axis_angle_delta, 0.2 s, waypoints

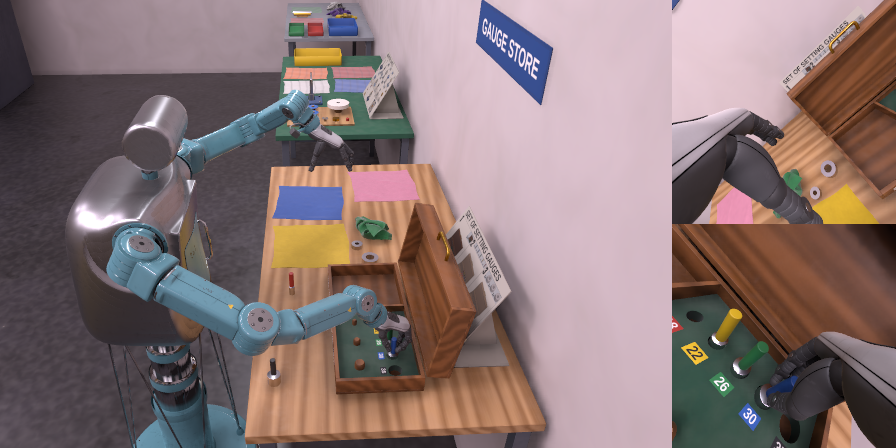R 649 -170 62, 0 0 -100, 99 15 0, 6, tips 15 36 124, 24 57 125, 6 57 125. L 507 276 383, 0 0 -100, -100 0 0, 96, tips 15 12 123, 21 -106 124, 4 -106 125. Base. Camera 416 -1245 1143, 6 84 -53, 100 -7 0

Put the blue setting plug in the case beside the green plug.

right position: 0.0 0.0 -0.2; gripper: 0.0; thumb: 0.0 0.9 -0.3; index: -0.1 -0.5 -0.2; middle: 0.0 -0.5 -0.3
left position: 0.0 0.0 0.0
base: 0.0 0.0 0.0
